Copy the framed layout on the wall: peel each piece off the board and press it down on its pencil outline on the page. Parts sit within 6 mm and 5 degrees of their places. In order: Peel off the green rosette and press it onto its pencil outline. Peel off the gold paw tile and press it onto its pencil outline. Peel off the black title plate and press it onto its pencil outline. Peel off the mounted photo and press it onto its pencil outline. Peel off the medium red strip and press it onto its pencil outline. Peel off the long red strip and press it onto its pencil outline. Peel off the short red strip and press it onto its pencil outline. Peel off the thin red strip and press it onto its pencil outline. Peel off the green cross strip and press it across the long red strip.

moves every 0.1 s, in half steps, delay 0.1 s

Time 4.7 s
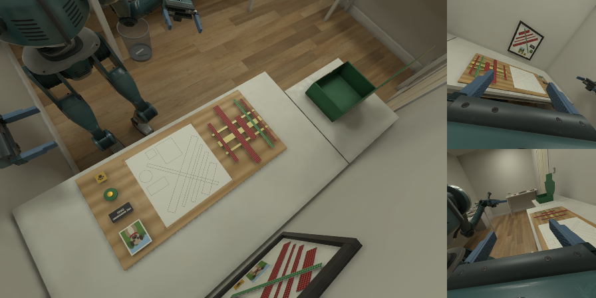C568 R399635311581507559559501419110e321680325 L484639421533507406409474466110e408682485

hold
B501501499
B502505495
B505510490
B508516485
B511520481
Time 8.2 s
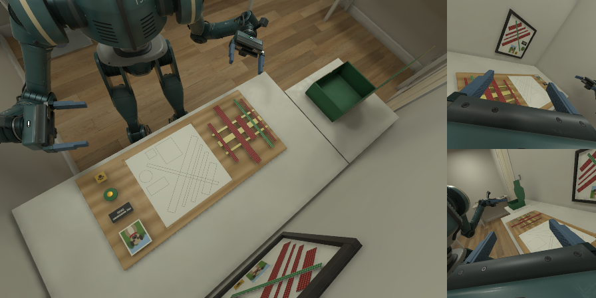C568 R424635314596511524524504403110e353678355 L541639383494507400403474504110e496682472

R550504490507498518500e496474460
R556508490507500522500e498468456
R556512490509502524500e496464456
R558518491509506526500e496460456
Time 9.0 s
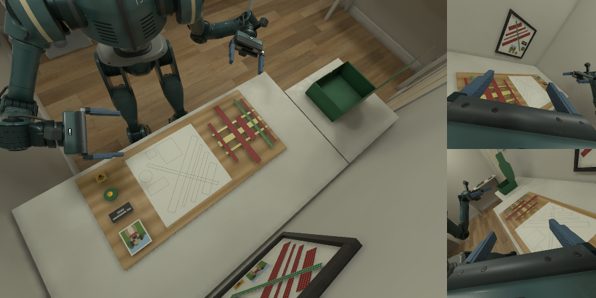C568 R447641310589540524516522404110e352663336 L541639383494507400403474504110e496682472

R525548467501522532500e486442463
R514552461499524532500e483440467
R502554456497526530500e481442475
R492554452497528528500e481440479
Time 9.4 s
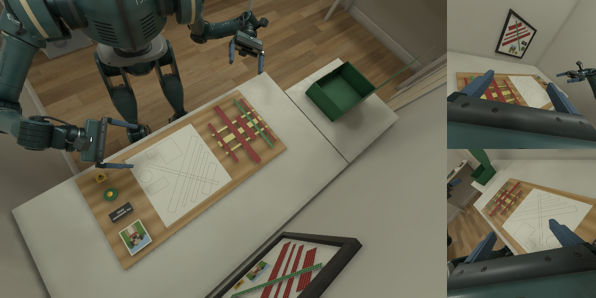C568 R453651304579560512497524403110e350651328 L541639383494507400403474504110e496682472

R480552447495530526500e479440483
R470548443493530524500e479444487
R461546440493530522500e480448491
R456540442493528518500e480452495
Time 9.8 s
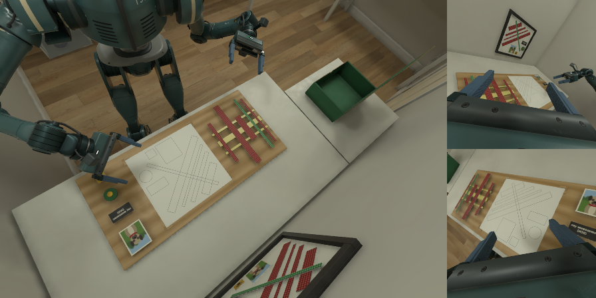C568 R449662293567574494472517405110e345639325 L541639383494507400403474504110e496682472

R452534448493526516500e480458499
R448530450493526514500e482462501
R450526454493524512500e482466503
R454522460494520510500e482472505
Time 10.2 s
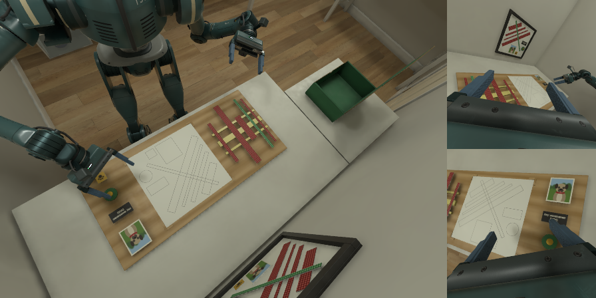C568 R440670281555581478452508412110e341629324 L541639383494507400403474504110e496682472

R459516466494516508500e488478503
R465512474496514506500e490482504
R473508481498510504500e492488504
R483506487498506502500e496492502
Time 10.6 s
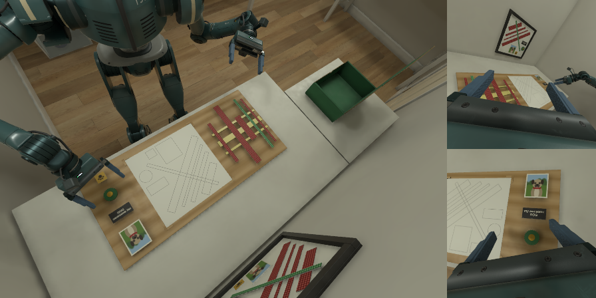C568 R431674274546583468441501419110e338624325 L541639383494507400403474504110e496682472

R492504494
hold
hold
hold
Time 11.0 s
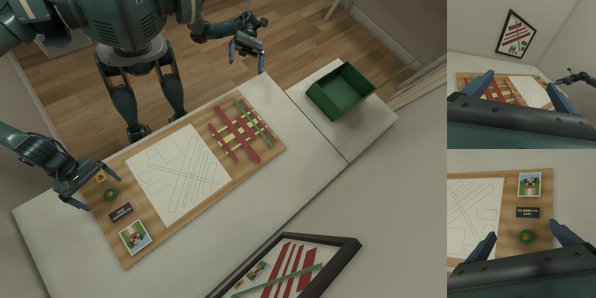C568 R428674272545583466439500421110e337623326 L541639383494507400403474504110e496682472

R498520502500500500460
R496540502500500500460
R494560504500500500460
R494566504500500500460
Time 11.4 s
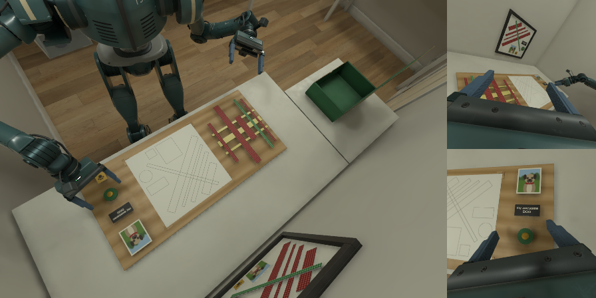C568 R428680272545583466439500421095e337625326 L541639383494507400403474504110e496682472

R496558502500500502464
R498538500
R500518502
R500506500
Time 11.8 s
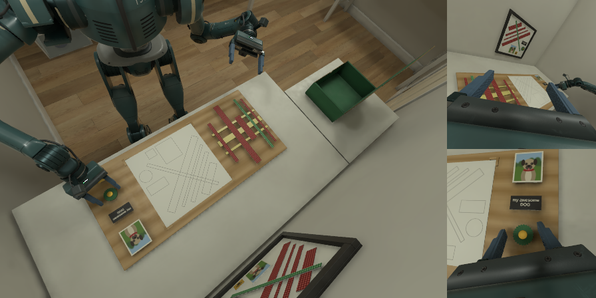C568 R427691273544583466439500421059e338629326 L541639383494507400403474504110e496682472

R500500500
hold
hold
R500506500
R500512500
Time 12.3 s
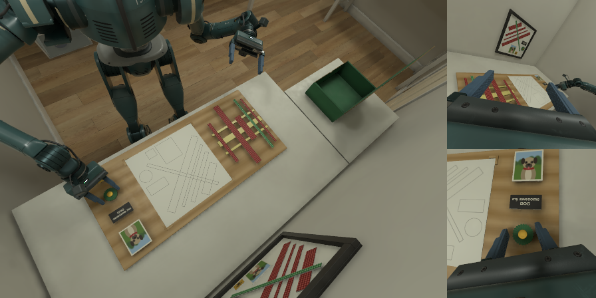C568 R427691273544583466439500421055e338629326 L541639383494507400403474504110e496682472

R500514500
R500510500
R500506500
hold
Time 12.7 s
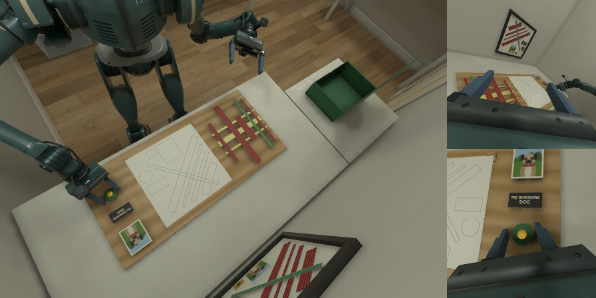C568 R427693273544583466439500421055e338630326 L541639383494507400403474504110e496682472

hold
R500500500500500500497
hold
R500500500500500500497
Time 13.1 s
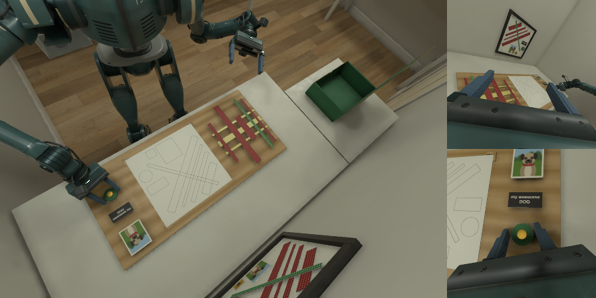C568 R427693273544583466439500421052e338630326 L541639383494507400403474504110e496682472

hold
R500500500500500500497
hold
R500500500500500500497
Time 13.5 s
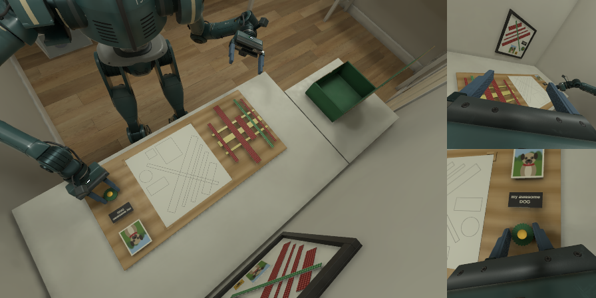C568 R427693273544583466439500421045e338630326 L541639383494507400403474504110e496682472

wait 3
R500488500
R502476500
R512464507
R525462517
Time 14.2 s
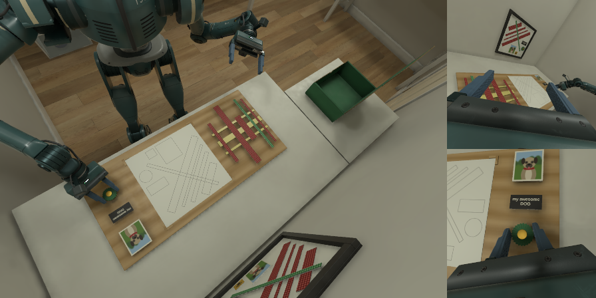C568 R427690273544583466439500421045e338630326 L541639383494507400403474504110e496682472

R551466532e519488485
R572478547
R584494554
R584506554
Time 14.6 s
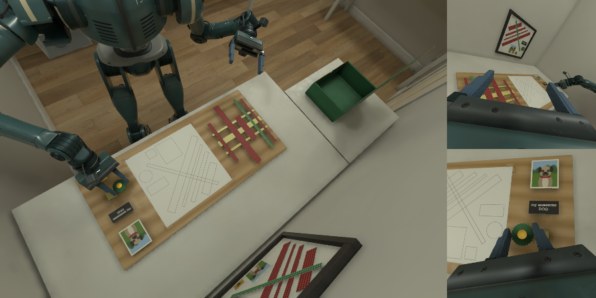C568 R439684281544583466439500421045e342628323 L541639383494507400403474504110e496682472

R574514547
R560520539
R539524526
R521522515
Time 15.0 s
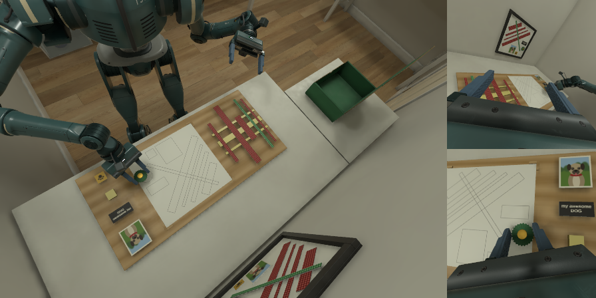C568 R453687290544583466439500421045e354633319 L541639383494507400403474504110e496682472

R508514506
hold
hold
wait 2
R500514498
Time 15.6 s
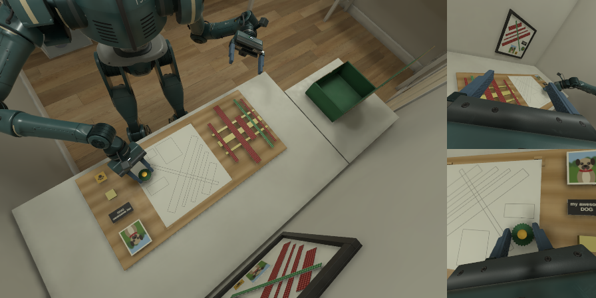C568 R455690291544583466439500421045e357635319 L541639383494507400403474504110e496682472

R500528498
R500524500
hold
R500500500
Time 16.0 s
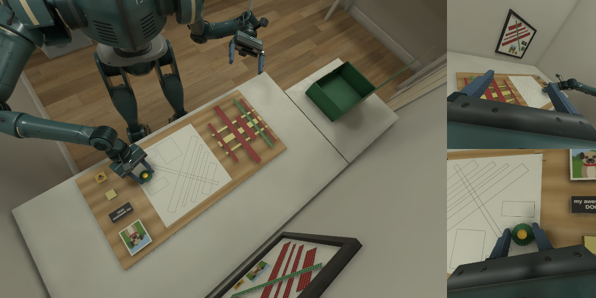C568 R455694291544583466439500421045e357637319 L541639383494507400403474504110e496682472

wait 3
R500506500
R500512500500500500507e502496498
R500510500e500500500
hold
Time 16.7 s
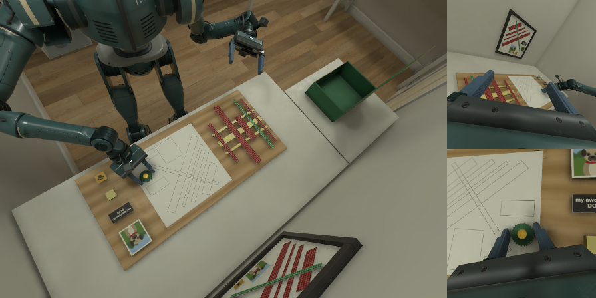C568 R455695291544583466439500420052e357636319 L541639383494507400403474504110e496682472

hold
hold
hold
R500484500
R498470502500500500460
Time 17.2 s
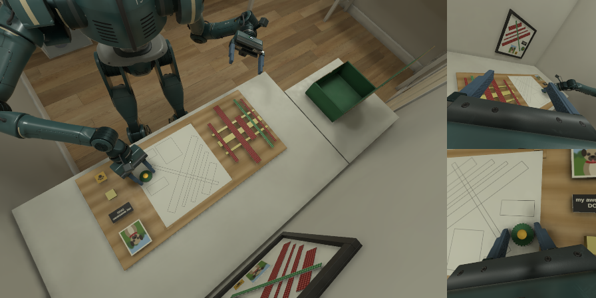C568 R455695291544583466439500421052e357637319 L541639383494507400403474504110e496682472

R498472502498500500460
R500488500500500500460
R500496498500500500463
R500500500
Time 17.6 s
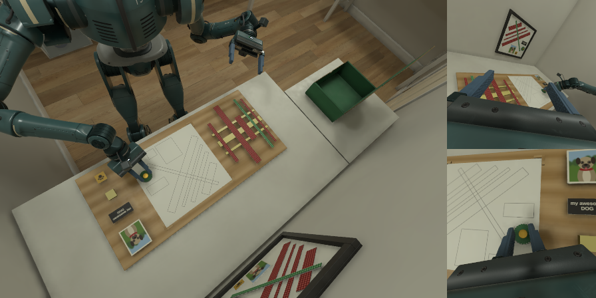C568 R455691291544583466439500421024e356635319 L541639383494507400403474504110e496682472

R500504500
R500508500
R500510500
R500512500
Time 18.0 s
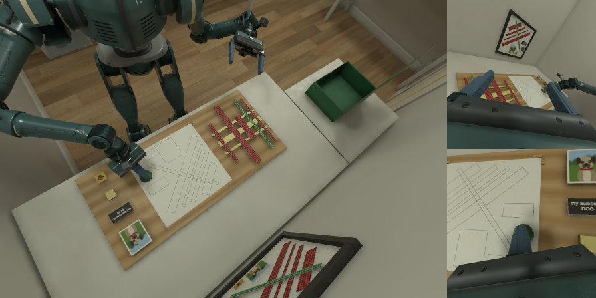C568 R455692291544583466439499421000e356635319 L541639383494507400403474504110e496682472

R500512500
R500510500
hold
hold
hold
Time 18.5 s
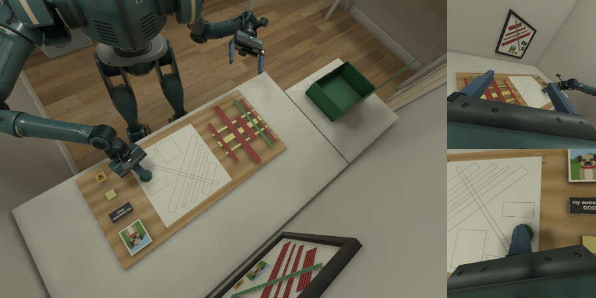C568 R455693291545582465439499420000e356636319 L541639383494507400403474504110e495681472

R500496500
R496484502502500500540
R480468499500504500540
R458462496500508500540e464472506
R428468493502514502534
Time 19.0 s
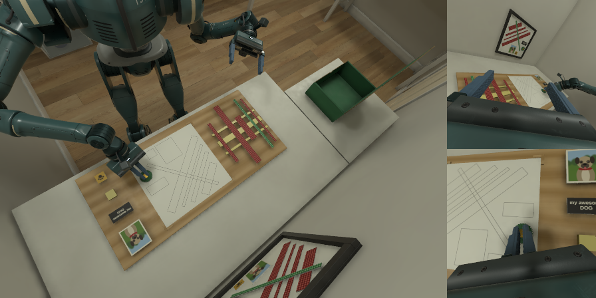C568 R453690291544583465439500421012e355635319 L541639383494507400403474504110e496682472

R404480492502518502500
R390492493502522502500
R388500493502522502500
R400510492502520502500
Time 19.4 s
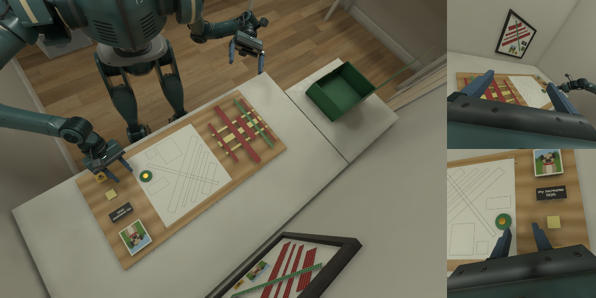C568 R435685289539583461429500429046e340629325 L541639383494507400403474504110e495681472

R418514492502516500500
R442518496502510500500
R466518499500506502500
R484514499
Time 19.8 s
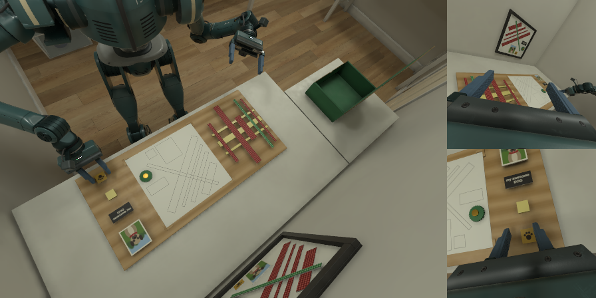C568 R417687288534584458421500438046e328627333 L541639383494507400403474504110e495681472

hold
hold
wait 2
R500512498500500500497
R500524498
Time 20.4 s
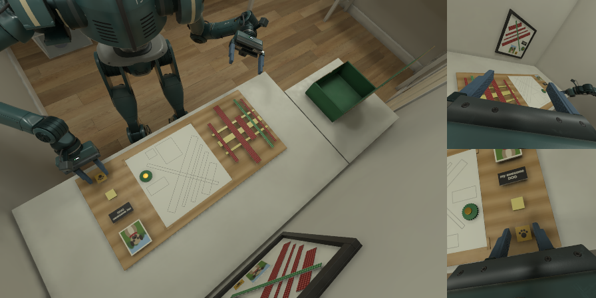C568 R415689288532584457421499439046e327627334 L541639383494507400403474504110e495681472

R500528500
R502520500
R500510500e502496496
hold
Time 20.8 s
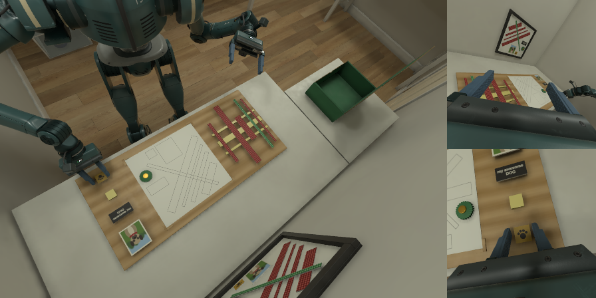C568 R415694288532584457421499439043e328629334 L541639383494507400403474504110e495681472

hold
R500500500500500498497
hold
hold
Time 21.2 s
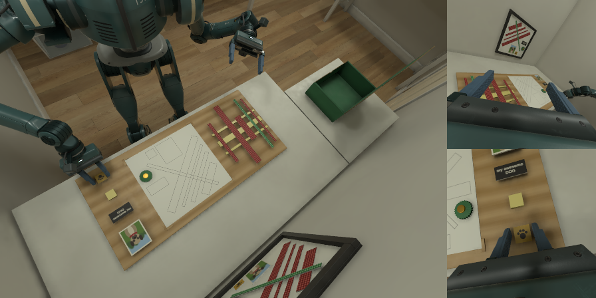C568 R415694288533584457421500439042e328628334 L541639383494507400403474504110e496682472

R500500500500500502497
hold
R500500500500500500497
hold
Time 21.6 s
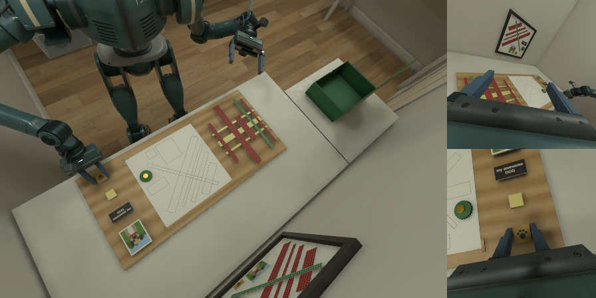C568 R415694288532584457421499439037e328628334 L541639383494507400403474504110e496682472

R500500500500500500497
hold
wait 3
R500488500
R502476502
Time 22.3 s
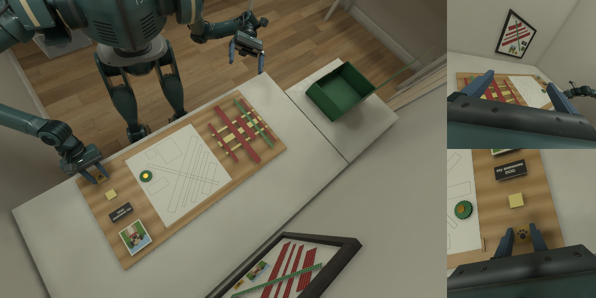C568 R415694288532584457421499439033e328628334 L541639383494507400403474504110e496682472

R516464509
R533462521
R558468537
R578478549
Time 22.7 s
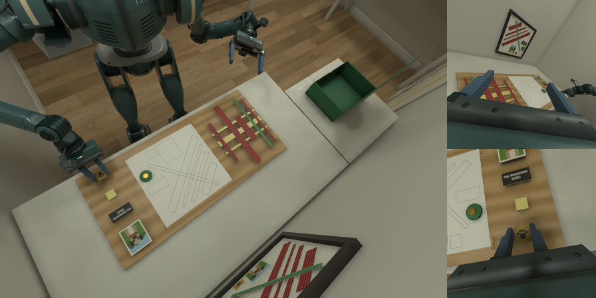C568 R418688290532584457421499439033e329627333 L541639383494507400403474504110e496682472

R590488556
R592496558e582524453
R590504556e590524458
R588510554e594526464
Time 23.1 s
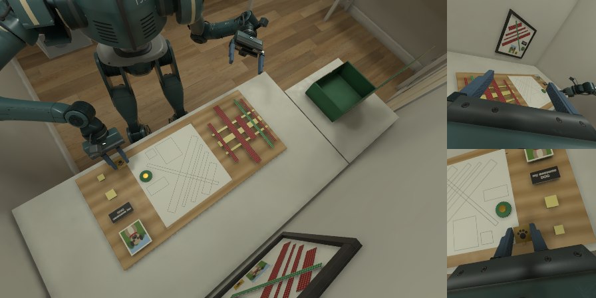C568 R436684301532584457421499439033e343632324 L541639383494507400403474504110e496682472

R578514549e587532476
R566518541e575530485
R545520528
R527520517
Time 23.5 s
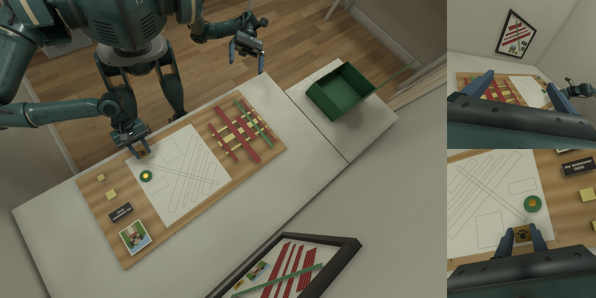C568 R453687312532584457421499439033e362638318 L541639383494507400403474504110e496682472

R512512509
hold
hold
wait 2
R500516500
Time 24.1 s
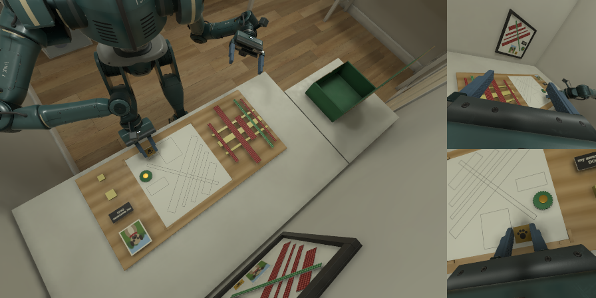C568 R456690314532584457421499439033e366640318 L541639383494507400403474504110e496682472

R500528498
R500522498
R500508500
hold
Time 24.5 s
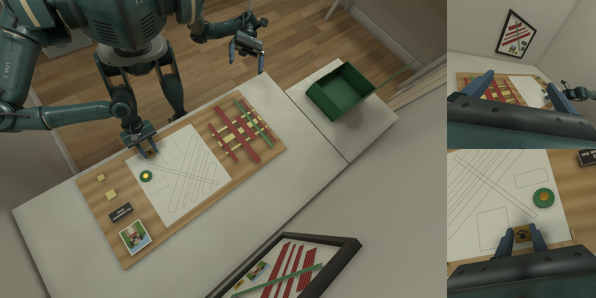C568 R456694314532584457421499439033e366642319 L541639383494507400403474504110e496682472

hold
R500506500
R500512500500500500507
R500510500
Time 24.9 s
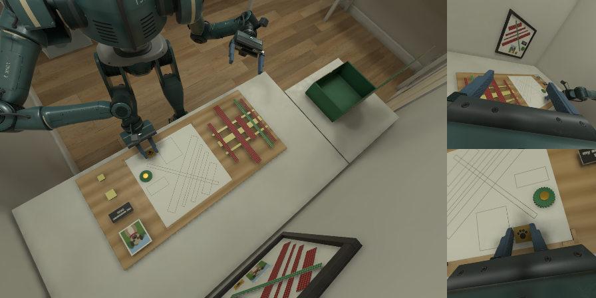C568 R456694314532584457421499439033e366642319 L541639383494507400403474504110e496682472

hold
hold
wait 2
R500492500
R500486500500500500460
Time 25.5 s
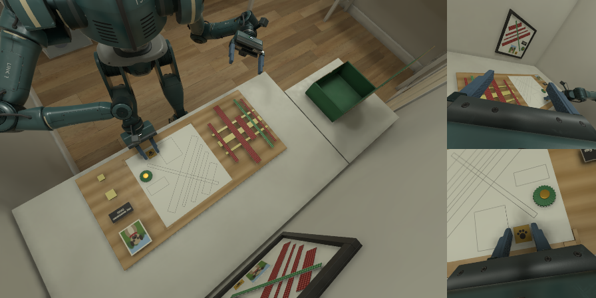C568 R456695314532584457421500439040e366643319 L541639383494507400403474504110e496682472

R500484498
R500490498
R500500498
R500506500
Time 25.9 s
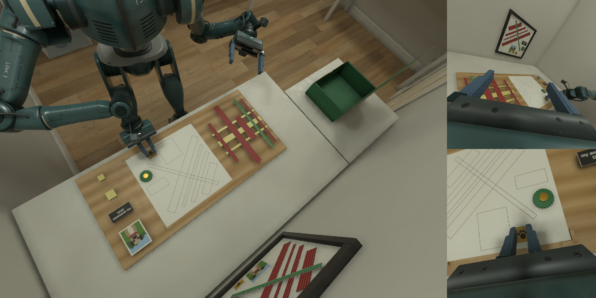C568 R456693314533584457421500439015e365642319 L541639383494507400403474504110e496682472

R500512500
R500512500
R500512500
R500508500
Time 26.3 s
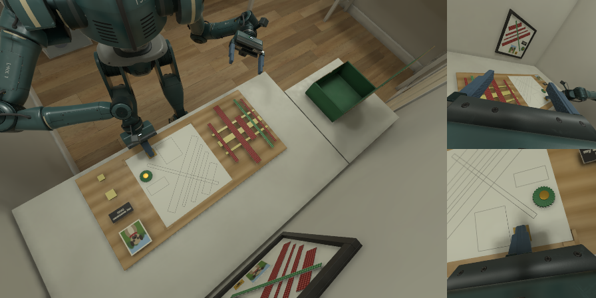C568 R456695314532584457421500439000e365643319 L541639383494507400403474504110e496682472

hold
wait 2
R500496500
R498484498502500500540
R495470482500500500540
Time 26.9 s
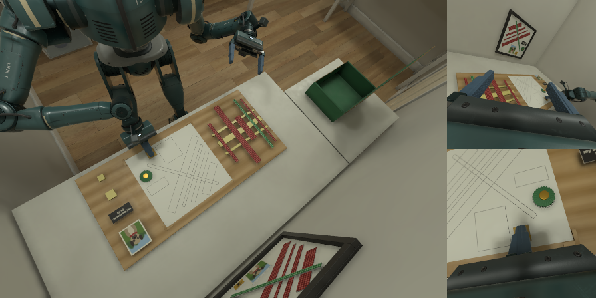C568 R456695314532584457421499439000e365643319 L541639383494507400403474504110e496682472

R488464461500500500540e480468493
R479468435498500498540e468464497
R472474413498500498540
R468482403498500498540
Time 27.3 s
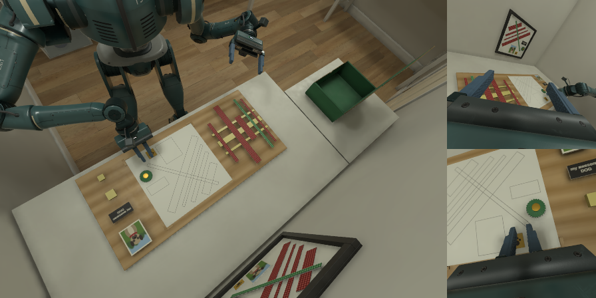C568 R454688306533584457421500439025e361637318 L541639383494507400403474504110e495681472

R468488401498500498540
R468492401496500498540
R468496403496500498536
R468498401
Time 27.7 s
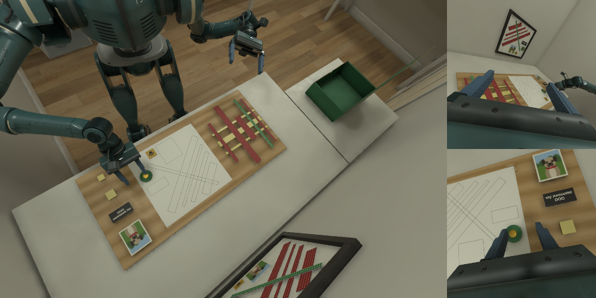C568 R447686285534583456421500439061e354633319 L541639383494507400403474504110e495681472

R468502403498500498500
R472506413e500492498
R475510427496502498500e504494496
R484510449
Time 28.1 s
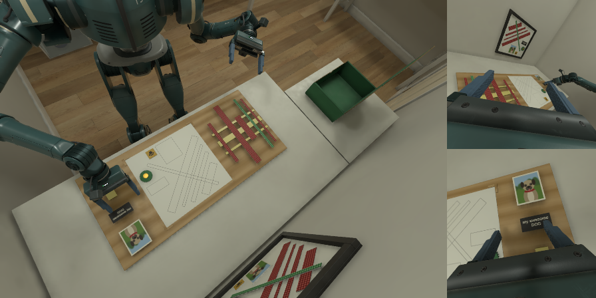C568 R441686265535582455421500439088e353631319 L541639383494507400403474504110e495681472

R489512470
R495510486
hold
hold
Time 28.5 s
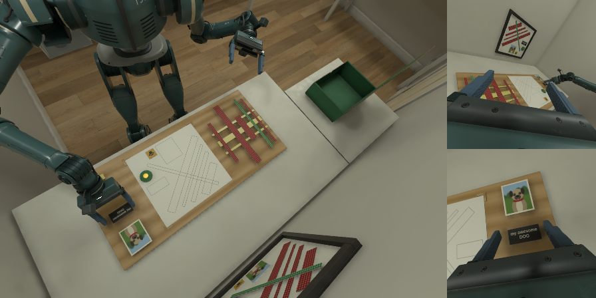C568 R438688257535581453420500440088e354632319 L541639383494507400403474504110e496682472

hold
hold
R500514500500500500497
R500528500500500500496
R500530500
